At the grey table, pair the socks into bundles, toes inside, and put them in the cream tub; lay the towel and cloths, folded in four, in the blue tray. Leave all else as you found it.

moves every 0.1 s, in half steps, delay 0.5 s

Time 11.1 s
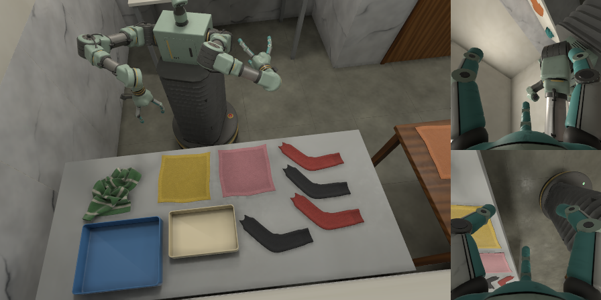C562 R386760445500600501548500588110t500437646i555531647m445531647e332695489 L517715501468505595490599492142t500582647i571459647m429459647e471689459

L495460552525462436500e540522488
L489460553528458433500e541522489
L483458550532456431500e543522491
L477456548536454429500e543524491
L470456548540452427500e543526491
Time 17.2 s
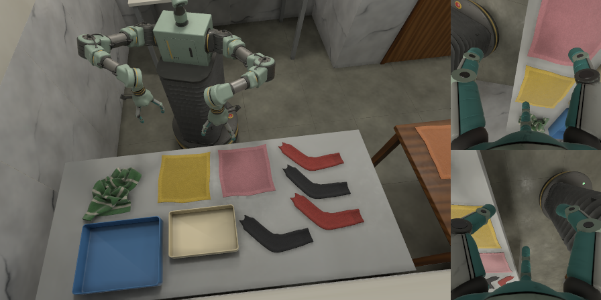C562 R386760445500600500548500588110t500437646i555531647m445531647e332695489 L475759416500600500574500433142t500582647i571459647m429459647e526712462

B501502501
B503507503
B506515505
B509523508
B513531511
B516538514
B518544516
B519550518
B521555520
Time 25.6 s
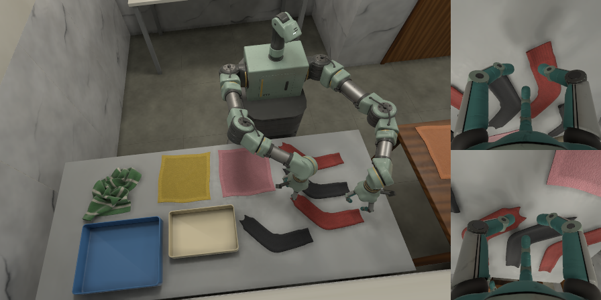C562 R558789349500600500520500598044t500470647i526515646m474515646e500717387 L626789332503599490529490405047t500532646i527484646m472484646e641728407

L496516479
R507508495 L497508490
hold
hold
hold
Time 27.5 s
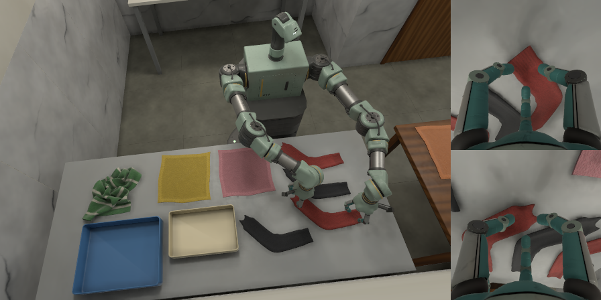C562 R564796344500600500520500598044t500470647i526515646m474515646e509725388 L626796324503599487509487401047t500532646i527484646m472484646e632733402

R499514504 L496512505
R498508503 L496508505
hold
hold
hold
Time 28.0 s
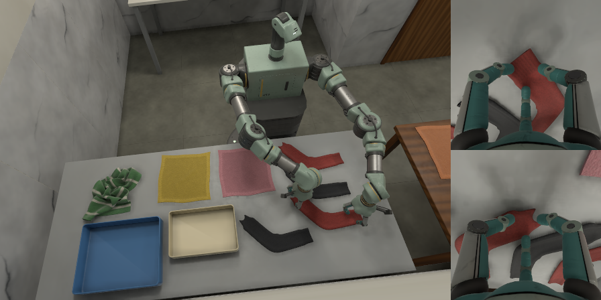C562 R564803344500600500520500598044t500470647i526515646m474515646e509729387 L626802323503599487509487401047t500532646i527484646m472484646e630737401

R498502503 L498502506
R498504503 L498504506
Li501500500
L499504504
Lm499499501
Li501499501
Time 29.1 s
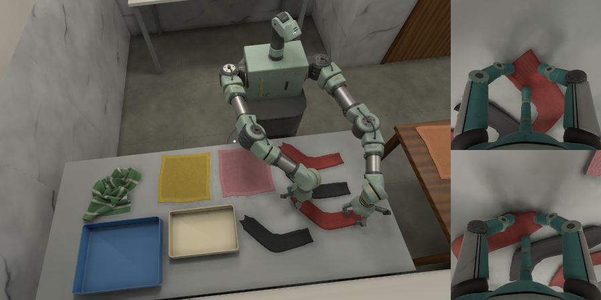C562 R564804344500600500520500598043t500470646i526515646m474515646e510730387 L625803323502599487509487401047t500532646i527485646m473485646e629738401

Rt500504500i496498500m504498500 Lt500496500i496502500m504502500
Rt500504500i496498500m503498500 Lt500496500i496502500
Rt500504500i496497500m503498500 Lt500496501m503501501
Rt500504500i496497500m503498500 Lt500496500i497501501m503501501
Rt500504500i496497500m503498500 Lt500495500i497501501m503501501
Rt500504500i496498500m503498500 Lt500495500i497501501m503501501
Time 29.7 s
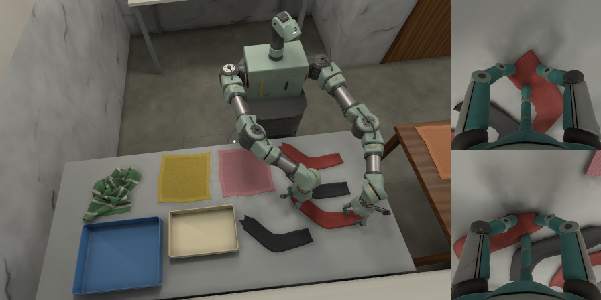C562 R564804344500600500520500598035t500475646i522513646m478513646e510730387 L625803323502599487509487401038t500528646i524487646m476487646e629738401

Rt500504501i496498500m503498501 Lt500495500i496502500m503501500
Rt500504501i496498500m503498501 Lt500495500i496502500m504502500
Rt500504501i496497500m504498501 Lt500495500i496502500
Rt500505500i495497500m505498500 Lt500495500i497501501m503501501
Rt500506500i495497500m505497500 Lt500495500i497501501m503501501
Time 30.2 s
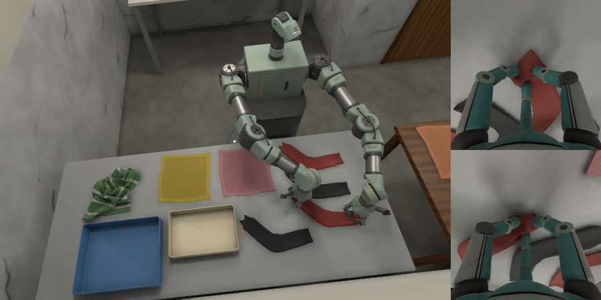C562 R564804344500600500520500598023t500482646i516509647m482510646e510730387 L625803323503599487509487401026t500521647i519490646m481490646e629738401

Rt500506500i495497500m505497500 Lt500495500i497501501m503501501
Rt500505500i495497500m505497500 Lt500495500i496502500m504502500
Rt500506499i494496499m505497499 Lt500495500i496502500m504502500
Rt500501499i493495498m506497499 Lt500495500i496502500m505502500
Rt500503499i496497498m503498499 Lt500494499i496502500
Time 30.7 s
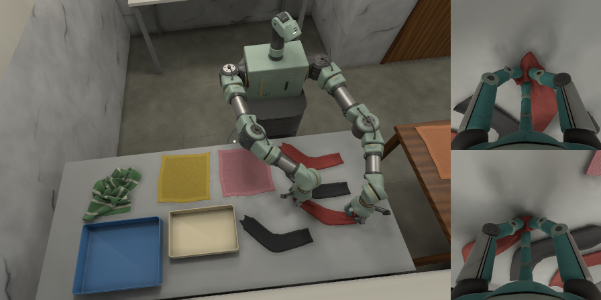C562 R564804344500600500520500598010t500488647i511507647m487507647e510730387 L625803323503599487509487401014t500513647i513493646m485492646e629738401

Rt500511494i486491491m513493492 Lt500497499i497502500m505502500
Rt500520489i477486483m522488484 Lt500498498i499501499m506503499
Rt500525485i471483476m528484478 Lm504502499
Rt500524485 Lt500488494i488507493m511506493
Lt500480490i478512486m520511486
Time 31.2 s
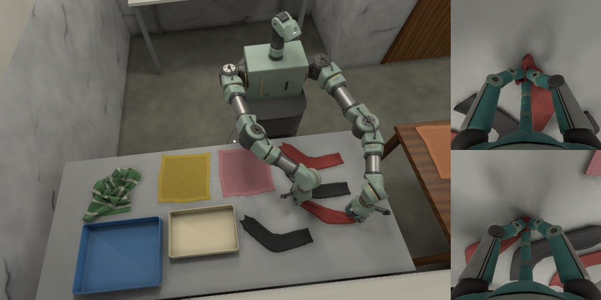C562 R564804344500600500520500598004t500491648i508505649m490505648e510730387 L625803323503599487509486401005t500508648i510494647m489494647e629738401

Lt500475485i472516478m527515478
L499504504500500500500
hold
Lm526516479
L501504506
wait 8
L501506506
hold
hold
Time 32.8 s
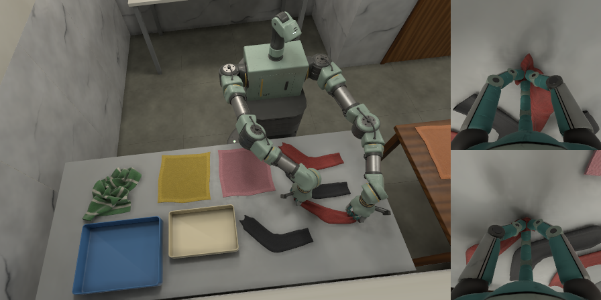C562 R564804344500600500520500598002t500492647i507505648m492505647e510730387 L625803323502599486509486401002t500506647i508494647m492494647e629738401

Li473517479
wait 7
R499494504 L498498506
R501486506 L498488506
R503476505 L497478508
R503466505 L495468509
R502460507 L493460512
R503458510 L490458515
R501458511 L492456517
R501456511 L491456518
R502450520 L490450525504500501500
R502444530 L487444536507500501500
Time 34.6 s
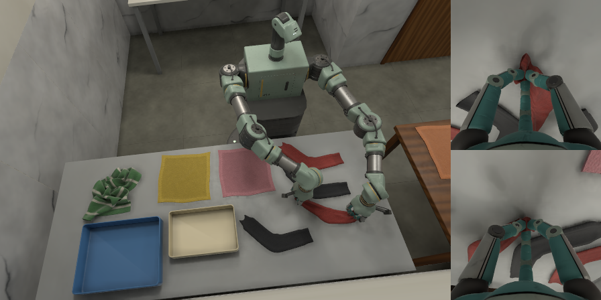C562 R565800344500600500520500598002t500492647i507505648m492505647e510727387 L625800323502599487509487401002t500506647i508494647m492494647e631735402

R500436546 L485436552512500501500
R498434560 L484434566512500501500
R497440572 L482442578513500503500
R495454577 L483452583513500503500
R495470580 L484470584
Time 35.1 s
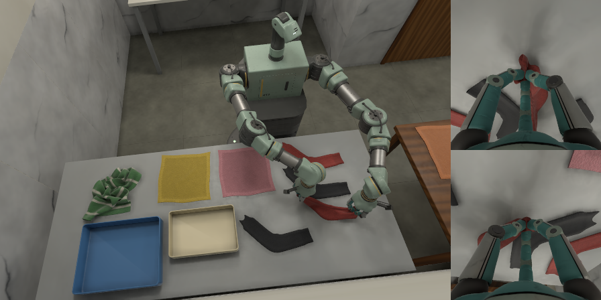C562 R566791347500600500520500598002t500492647i507505648m492505647e509721388 L623791327502599488509488401002t500506647i508494647m492494647e635730404

R494484579502502501500 L485482583
R492492581 L485492583504502501500
R491496582 L487494584504502501500
R491498585 L486496586
R491498589 L486496588504502501500
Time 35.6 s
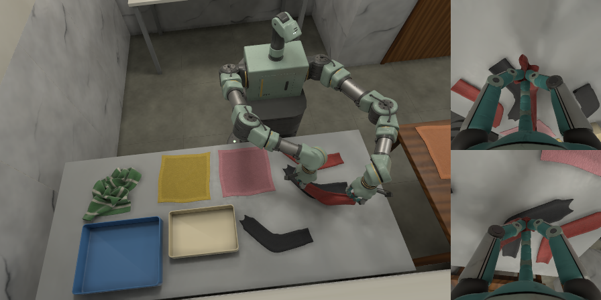C562 R566781359500600500520500598001t500492647i507505648m492505647e502711389 L620781341501600496509496401002t500506647i508494647m492494647e644722410

R489498591500502500500 L486498591
R490496594 L487498594
R490498597 L487498597504500501500
R490498594 L490496594
R490498571 L491496569
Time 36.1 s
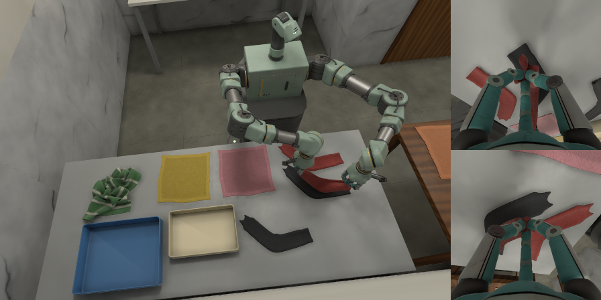C562 R565781375500600500521500598001t500492647i507505648m492505647e497708389 L618781357501600498508498400002t500506647i508494647m492494647e655720418

R492498542
L496498518
hold
L498498503
hold
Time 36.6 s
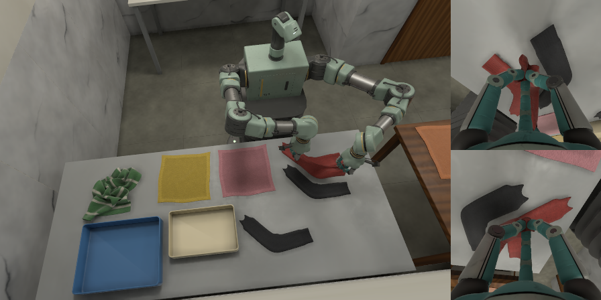C562 R564781393500600500522500598001t500492647i507505648m492505647e495706390 L616781374500600500508500400002t500506647i508494647m492494647e663721427

L498496503500502500500
hold
hold
hold
hold
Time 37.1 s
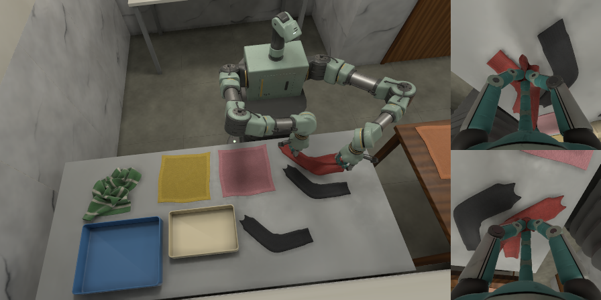C562 R563781395500600500522500598001t500492647i507505648m492505647e495706390 L616781376500600500508500400002t500506647i508494647m492494647e664721428

hold
hold
hold
hold
R496502515 L498502516
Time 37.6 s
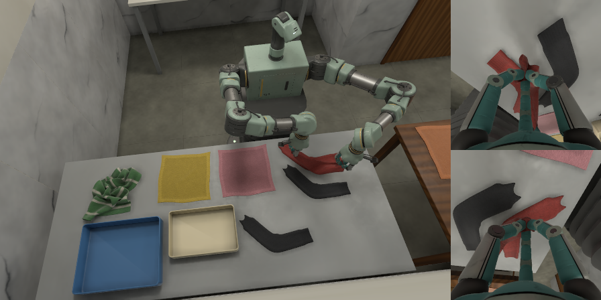C562 R563781395500600500522500598001t500492647i507505648m492505647e495706390 L616781376500600500507500400002t500506647i508494647m492494647e664721428

R495508529 L495508529
R493514541 L493514541
R494516543 L494516543
R494518543 L494518543
R494522543 L495520542
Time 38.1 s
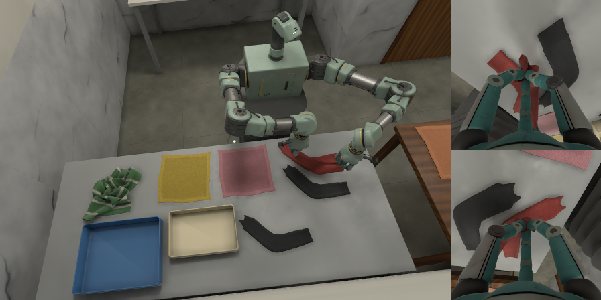C562 R563781395500600500522500598001t500492647i507505648m492505647e495706390 L616781377500600500507500400002t500506647i508494647m492494647e664721428

R494524543 L494524543
R493528541 L494528543
R492530542 L494530543
R493534541 L495532542
R495534539 L496534538
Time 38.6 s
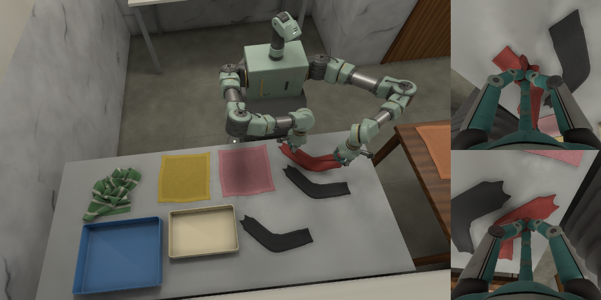C562 R563784403500600500522500598001t500492647i507505648m492505647e496708389 L615784384500600500507500400002t500506647i508494647m492494647e667723431

R496536535 L494534533
R495534529 L495534529
R496532525 L496532525
R495530522 L497530520
R497530520 L497528520
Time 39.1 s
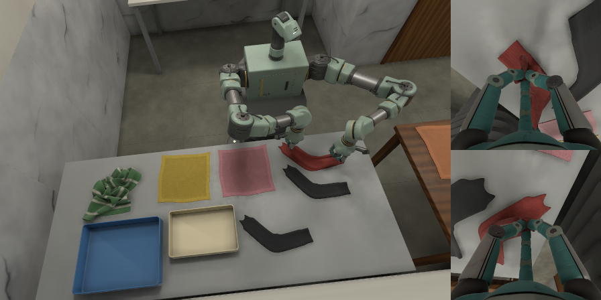C562 R562791410500600500522500598001t500492647i507505648m492505647e499712388 L615791392500600500507500400002t500506647i508494647m492494647e670727434

R498528516 L498528516
R499526512 L497526513
R497518508
L496508505
hold
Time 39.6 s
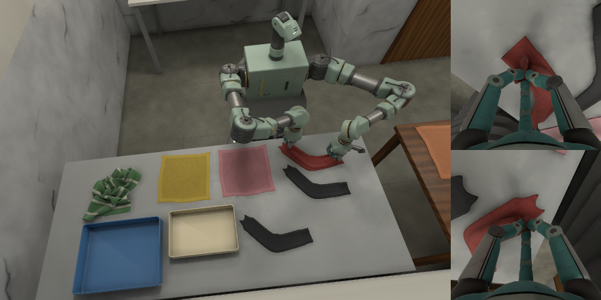C562 R561798415500600500522500598001t500492647i507505648m492505647e501717387 L614798397500600500507500400002t500506647i508494647m492494647e672731436

hold
hold
hold
hold
hold
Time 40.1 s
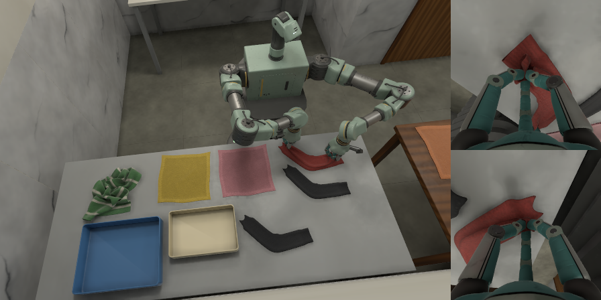C562 R561801416500600500522500598001t500492647i507505648m492505647e502719387 L614801398500600500507500400002t500506647i508494647m492494647e672733436

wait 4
R496498502t500520487i474484479m524486481 L502498501t500480487i476515481m523515481
R493498499t500504494i490493490m509494491 L503498500t500496494i491506491m508506491
R491500498t500483499i512506498m489506499 L507498498t500517499i511495499m488495499
R490500497t500475500i521511499m480512500 L507498498t500526500i520489500m480489500
R491498498t500474501i524514500m477514501 L507498498t500527501i522487502m477487502
R490498500t500486500i515509501m485509501 L506498499t500514501i514492502m486492502
R490498500t500496500m494503500 L506498499t500504500
Rt500501500i501500500 L506498499i501500500m499500500
R493498499i499500500m501499500 L504496498t500499500m501500500
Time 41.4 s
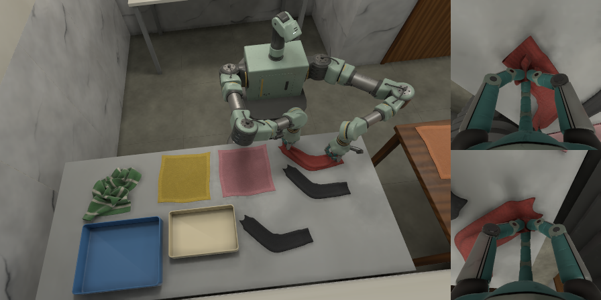C562 R560802416500600500522500598021t500479646i515508645m485509645e501720387 L615802398500600500507500400021t500520646i515491645m484491645e672734437

R493498499 L504496498
R493498499 L504496498
R493498499 L503498500
R493498499 L503498500
R492498501 L503498500
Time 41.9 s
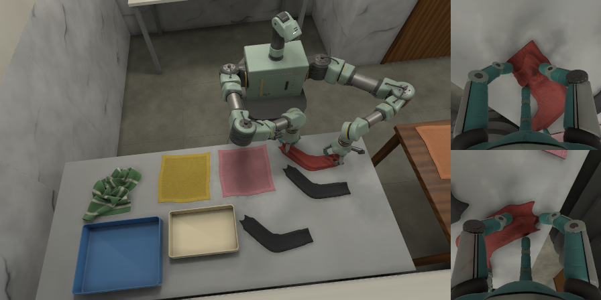C562 R559802416500600500522500598051t500466646i529517646m471517646e500719386 L616802397500600500507500400051t500534647i529484647m471483647e673734438

hold
R494498501 L502498501
R494498501 L502496501
Rt500495500i505502500m495503500 L502496501t500504500i503498500m496498500
R494494501t500487500i512506500m488507500 L502494501t500513500i511493500m489494500
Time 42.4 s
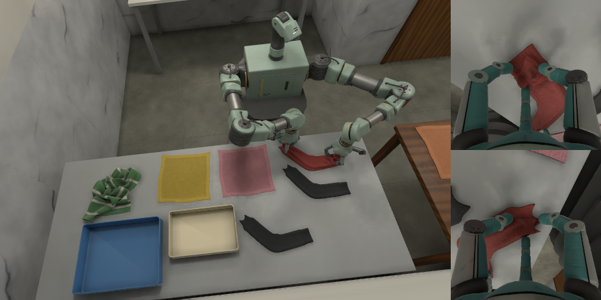C562 R558802415500600500522500598050t500467646i528517646m472516646e499719386 L617802397500600500507500400050t500533647i529484647m472483647e673733438

R496490502t500486500i513507500m487507500 L500490503t500514500i512492500m487493500
R496484502 L500484503i510494500
R496480502 L500478503
R495474503 L500472503t500502500
R495468503 L499468502
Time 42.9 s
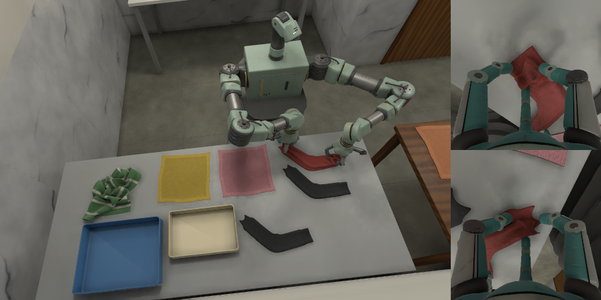C562 R557802415500600500522500598060t500462646i532519646m468519646e498719386 L618802396500600500507500400058t500537647i532482647m468481647e673733438

R496466505 L499464502
R498466503 L499466502
R499474502 L499472502
hold
hold
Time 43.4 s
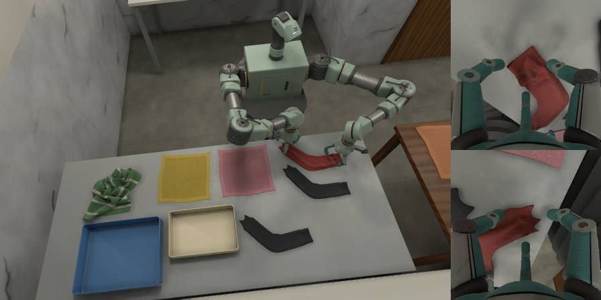C562 R557798415500600500522500598080t500452646i542524646m458523646e497717387 L619798397500600500507500400080t500548647i541476647m459476647e674732439

L499496502
hold
hold
hold
R495508503t500501500i499499500m502500500 L519486502500508500500
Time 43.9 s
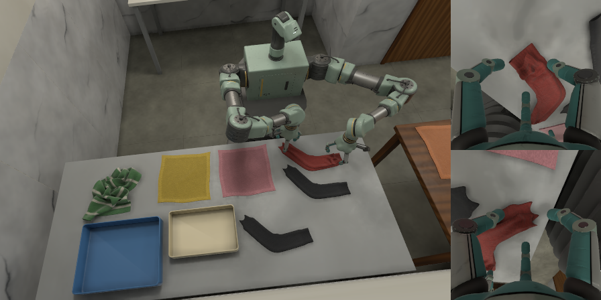C562 R557794415500600500522500598080t500452646i542524646m458523646e496714387 L619794397500600500507500400080t500548647i541476647m459476647e674729439

R493518505i499500500m501500500 L539476503500516500500
R493526505 L556468503500524500500
R493528505500498500500 L562466503500526500500
R493526505 L562470503500528500500
R495524503 L559472503500528500500
R496522502498498499500 L557476502500526500500
R496522502 L554480502500526500500
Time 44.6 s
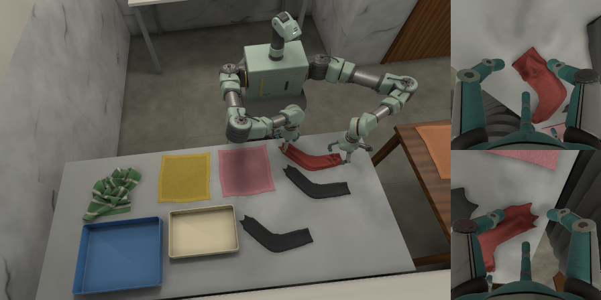C562 R556796415500600500522500598079t500453646i541524646m459524646e496715387 L623791397500600500501500400080t500548647i541476647m459476647e676728443

R498520503 L554482502500526500500
R498518503 L553484504500526500500
R499516502 L552486503498526499500
R499512502 L547490502498524499500
R499508502 L532492502498518499500
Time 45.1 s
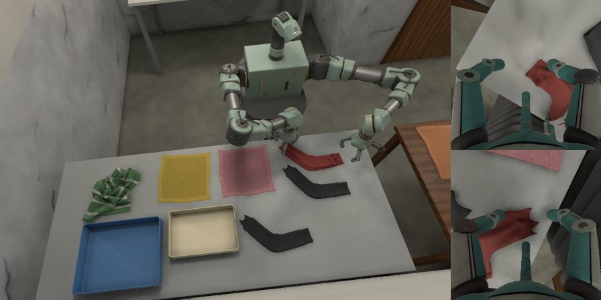C562 R555801416500600500521500598079t500453646i541524646m459524646e496719386 L635786397499600500482500402080t500548647i542476647m459476647e679726451

L519494502
Rm500500501 L506496502501504498500
Ri499500501
hold
R499502502500500500500
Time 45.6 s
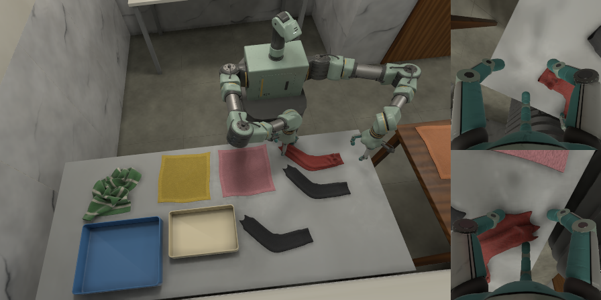C562 R556804416500600500520500598079t500453646i541524646m459524646e497721386 L645785397500600500466500406080t500548647i542476647m459476647e681726457

Rt500504500i496498500m504498500
Rt500505500i496497500
R500502500t500505500m504498500
Rt500505500i496498500m504498500
R500502497t500505500i496498500m504498500
R500502497t500505500i496498500m504497500
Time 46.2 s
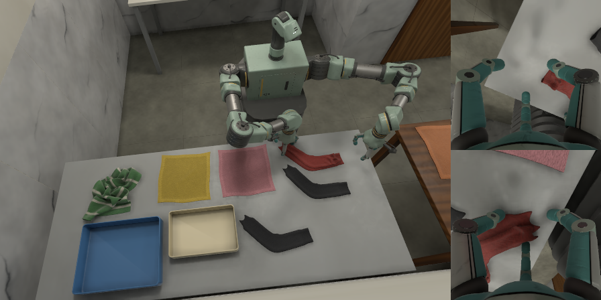C562 R556804416500600500520500598078t500453646i541524647m459523647e497722386 L646784397500600500465500406080t500548647i542476647m459476647e681726457

R501502496t500505500i496498500m504497500
R502502497t500505500i496498500m504497500
R502502497t500505500i496498500m504497500
Rt500505500i500500501m504497500
R502502497t500504500i501500500
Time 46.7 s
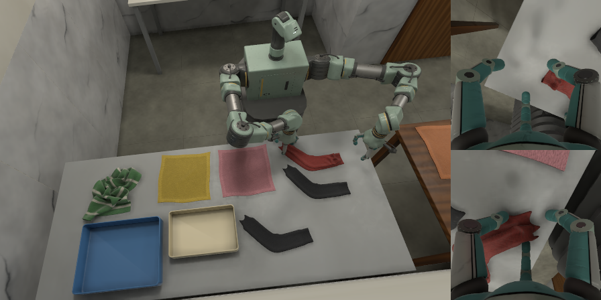C562 R556804416500600500520500598069t500461646i538522646m462522646e497722386 L646784397500600500465500406080t500548647i542476647m459476647e681726457

Rt500504500m504497500
R502502497t500504500
Rt500504500m503497500
R501502498t500504500i500500501m503497500
R501502498t500504500m503497500
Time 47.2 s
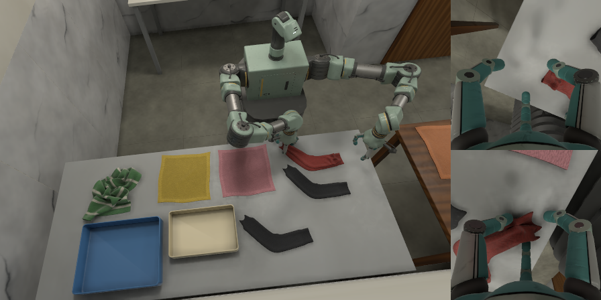C562 R556804415500600500520500598059t500468646i536521646m467520646e497722386 L646784397500600500465500406080t500548647i542476647m459476647e681726457

R502502497t500504500m503498500
R502502497t500504500m503498500
R502502497t500504500m503498500
R502502497t500504501i499500500m503498501
R502502497t500504501i499500500m503498501
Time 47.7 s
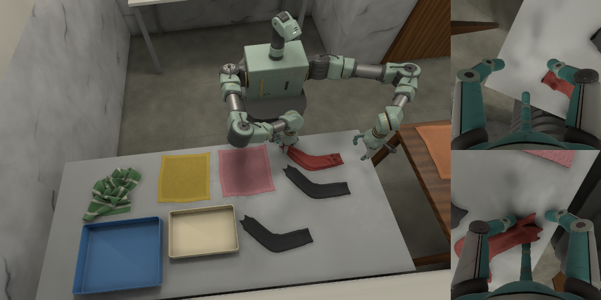C562 R557804414500600500520500598054t500474646i538522646m471517646e498722386 L646784397500600500465500406080t500548647i542476647m459476647e681726457

R502502497t500505500i499500500m504498500
Rt500505500m504497500
R501502498t500506500m504497500
R501502498t500505500m504497500
R501502498t500505500i500499500m504497500
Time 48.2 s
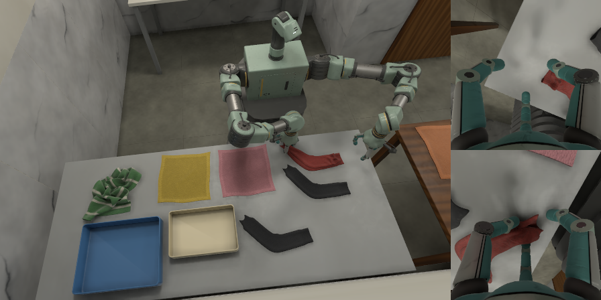C562 R558804414499600500520500598048t500480647i540523647m475515646e498722386 L646784397500600500465500406080t500548647i542476647m459476647e681726457

R501502498t500505500m504497500
Rt500505500m504497500
R500502500t500505500m504497500
Rt500505500m504497500
Rt500506500m504496500
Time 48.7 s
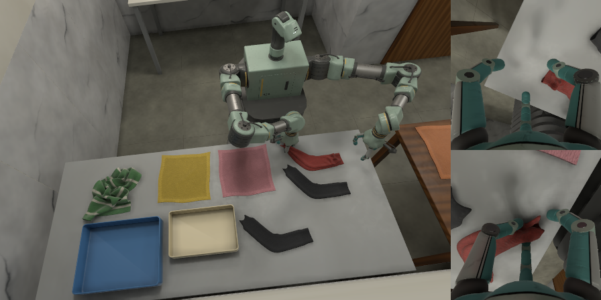C562 R558804413500600500520500598039t500488647i541524647m481512647e498722386 L646784397500600500465500406080t500548647i542476647m459476647e681726457

Rt500506499m505496499
Rt500503499m505495499
Rt500507496i494497499m507494496
Rt500515492i483490497m517488490
Rt500522486i473485492m526483482
